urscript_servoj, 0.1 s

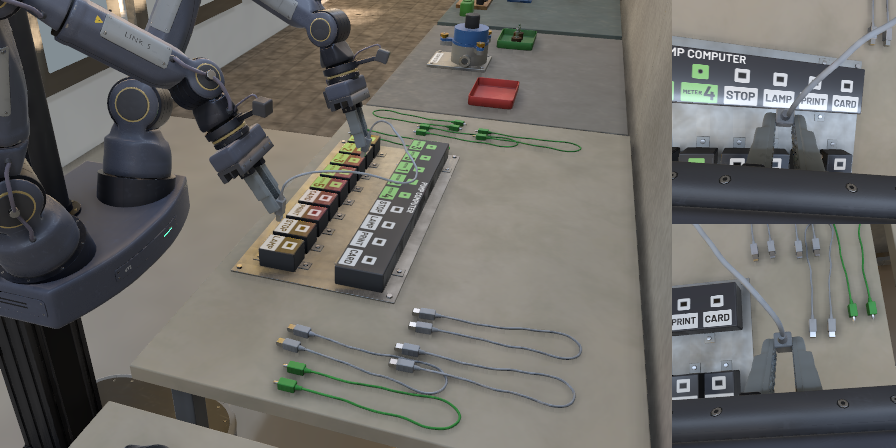R joints -53 24 -21 114 -49 35 70, 461 -41 218, 55 -1 -84, -2 -100 0, 15. L joints 16 18 15 99 -18 43 5, 524 255 215, 36 -17 -92, -2 -98 17, 15. Torso joints 525. Base. Camera 871 -948 754, -27 82 -50, 95 32 0
servoj([-0.9278, 0.4152, -0.3606, 1.9927, -0.8550, 0.6100, 1.2139]) # right
rq_move(220) # right
servoj([0.2868, 0.3137, 0.2622, 1.7204, -0.3209, 0.7543, 0.0863]) # left
rq_move(220) # left
set_torso([0.525])
set_base([0.000, 0.000, 0.0000])

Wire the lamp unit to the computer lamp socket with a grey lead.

servoj([-1.0381, 0.3987, -0.3645, 2.0450, -1.0064, 0.6388, 1.4290]) # right
rq_move(254) # right
servoj([0.3393, 0.2843, 0.2228, 1.7140, -0.3907, 0.6086, 0.0185]) # left
rq_move(255) # left
